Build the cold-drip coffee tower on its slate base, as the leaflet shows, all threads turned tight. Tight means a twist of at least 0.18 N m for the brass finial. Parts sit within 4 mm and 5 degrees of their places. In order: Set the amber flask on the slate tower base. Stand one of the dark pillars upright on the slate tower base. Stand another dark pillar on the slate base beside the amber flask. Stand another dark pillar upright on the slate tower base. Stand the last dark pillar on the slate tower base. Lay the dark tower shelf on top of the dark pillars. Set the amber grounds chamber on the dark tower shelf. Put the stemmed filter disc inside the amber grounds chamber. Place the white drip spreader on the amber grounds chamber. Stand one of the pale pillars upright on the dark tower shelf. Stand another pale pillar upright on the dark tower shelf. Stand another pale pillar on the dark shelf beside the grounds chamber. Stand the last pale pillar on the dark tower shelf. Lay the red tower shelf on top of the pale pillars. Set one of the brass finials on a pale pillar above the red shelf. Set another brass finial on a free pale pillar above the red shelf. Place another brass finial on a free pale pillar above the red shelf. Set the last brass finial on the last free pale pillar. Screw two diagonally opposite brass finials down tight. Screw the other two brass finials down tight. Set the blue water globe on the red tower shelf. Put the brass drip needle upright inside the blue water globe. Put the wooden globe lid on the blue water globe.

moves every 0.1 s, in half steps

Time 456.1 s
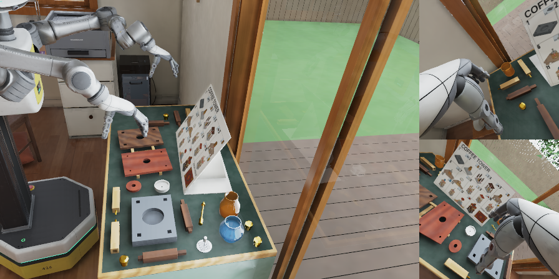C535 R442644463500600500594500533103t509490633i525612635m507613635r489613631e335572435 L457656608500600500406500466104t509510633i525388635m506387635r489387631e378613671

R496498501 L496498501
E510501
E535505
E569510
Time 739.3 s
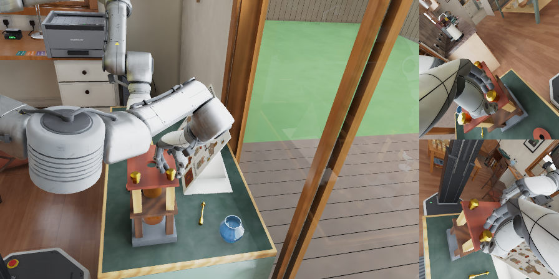C535 R484643416500600501414500551030t515528634i526574635m507574635r489544571e450571343 L454643447500600502483498599031t515473634i525426635m507426635r489456571e418550541

R496500501498428500500e525496577 L490502498498432500500e458630561
R495500503498424500500 L495500503498426498500e457642546
R497498503496414499500 L499500506498412498500
R496498499496398499500e519492586 L500498500499398496500
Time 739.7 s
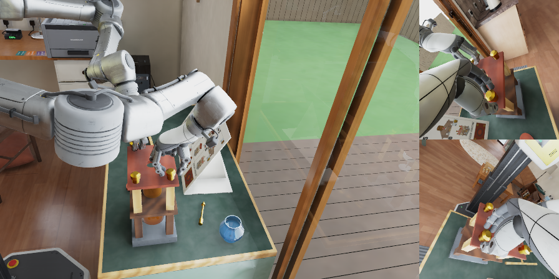C535 R484643417500600502400500495030t515528634i525574635m507574635r489544571e454570356 L453643448499600500432499573031t515473634i525426635m507426635r489456571e411575550

R497500497496390499500e515468581 L498500498501388496500
R497498497496388499500e512456570 L498498498500388498500
R498498498496404499500e508458557 L498496498500404498500
R498498498496426499500 L497498497502426498500
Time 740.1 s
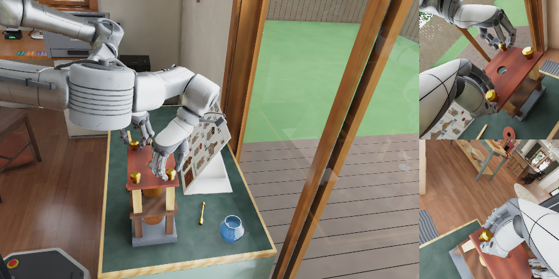C535 R484643417499600501428500430030t515528634i525575635m507574635r489544571e457562369 L453643448500600498400500510031t515473634i525426635m507426635r489456571e411593540

R498498498498456498500 L498500498504456499500
L498500500504482499500
hold
R496498501498500500500
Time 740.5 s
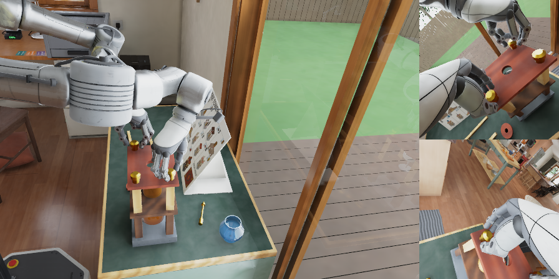C535 R484643416500600501438500422030t515528634i525575635m507574635r489544571e457561369 L453643447500600500400500496031t515473634i525426635m507426635r489456571e413597535

hold
Rt500502500i500499500m500499500 Lt500499500i500501500m500501500
Rt501505500i500496500m500495500 L498498500t501496500i500504500m500504500
R498498500500502500500t501505500i500495500 L498498498t501495500i500505500m500505500
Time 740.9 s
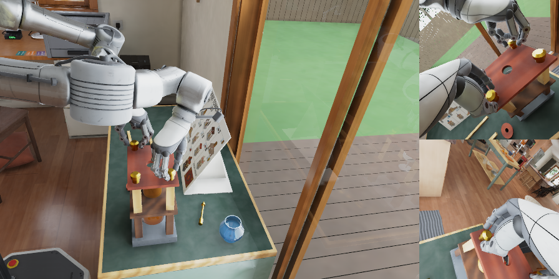C535 R484643416500600500438500421025t515530634i525572635m507571635r489544571e457561370 L453643448500600500400500497026t515471634i526428635m507428635r489456571e413597534

Rt501505500i500495500m500495500 Li500505500m500505500
Rt500499500i500495500m500495500 L498498500t501496500i500505500m500505500
Rt500503499i500499499m500499499 Lt500499500i500501500m500501500
Rt501513496i499495498m500495497r500500498 L498498500500502500500t501488497i499505498m500504498r500500499
R496500499500502500500t503524492i499492497m499492496r500500497 Lt502479493i498509497m499509496r500500497
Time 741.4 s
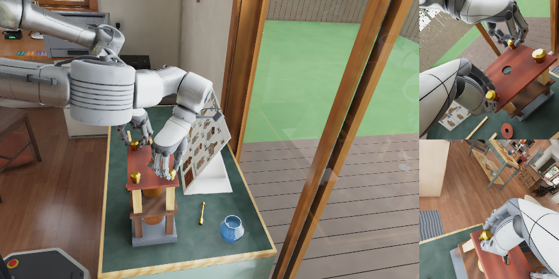C535 R484643416500600500438500422021t515532634i525569635m507568635r489544571e457561370 L453643447500600500400500497021t515469634i526431636m507431635r489456571e413597534

R496500499500506500500t503527491i499488497m499489496r500500497e500496508 L498500502500506500500t503475491i498512496m499511495
R496500499500522500500t502525491r500500497 L496502501500520500500t502476491r500500497e495484522
R498502500500540500500t502524492m500489496r500500497 L496502499500540500500t502476492i498513496m500512495r500500497
R498504500500568500500t502524491r500500497 L498504500500568500500t502476492r500500497
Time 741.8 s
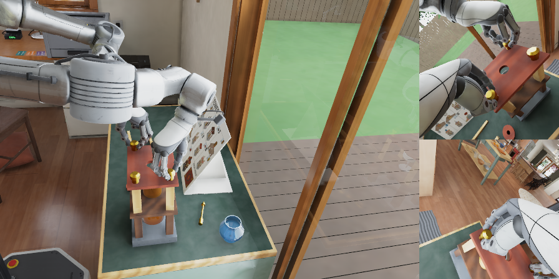C535 R484643417500600500426500432018t516534634i526569635m506567635r489544567e457560370 L453643447500600501401500512019t516467634i525432635m506432635r489456567e412594538

R498504500500592500500t502524491i497488496r500501497 L500504500498592500500t502476492r500499497e480438567
R498504498500608500500t502525491r500501497 L498504502498606502500t502476492r500499497
R498502498500610500500t502524492r500501497e493504447 L498504502500610502500t502476492r500499497
R499502496502602500500t502524492r500501497 L498502500500602502500t502476492r500499497
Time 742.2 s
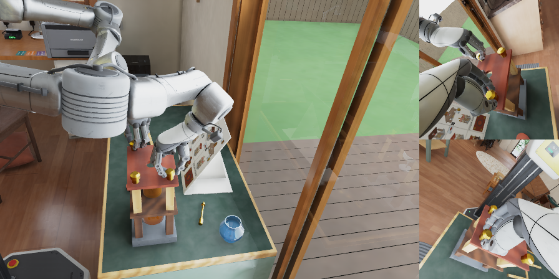C535 R484643417500600499400500497018t516533634i525569635m507567635r489545563e456562362 L453643447500600501433499574019t516467634i525432635m507432635r489455563e411578549

R499502496502590500500t502524491 L498502500498590502500t502476492
R497502497502582500500t502525491r500501499e484496433 L498504500498580502500t502476492r500499499
R497502497502574500500t502525491r500501499 L502502502500570500500t502476492r500499499e542386439
R496502499502568498500t502524491 L502502500500564500500t501476491
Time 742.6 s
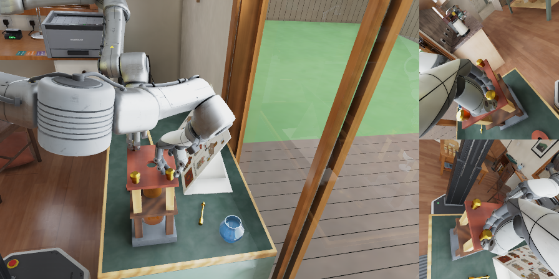C535 R484643417500600499416500554018t516533634i525569635m507567635r489546561e453560348 L453643448501600501485500599019t516467634i525432635m507432635r489454561e417553543

R496502499502564498500t502524491 L498502500500564500500t501476492e514540483
R498502500500574500500t502524491m500490496e479480444 L496502499500574502500t501476492e512592484
R498502502500594500500t502524492 L495502503502592502500t501476492
R498502500500598500500t502524492e472450447 L496502499500598502500t501476492
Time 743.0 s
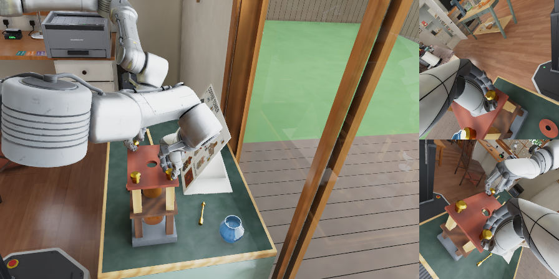C535 R484643417500600498457501590018t516533634i525569635m507567635r489546560e448555336 L454643448501600500538499593019t516467634i525432635m507432635r489454560e420563538

R497502497502586498500t502524491 L495502495500588502500t501476492
R496504499502578498500t502525491e491424502 L495502497502578502500t501476492
R495502503502562498500t502525491 L496502501502562500500t501476491
R493502503500542498500t502524491e504430538 L498502502500544500500t501476491m499511496
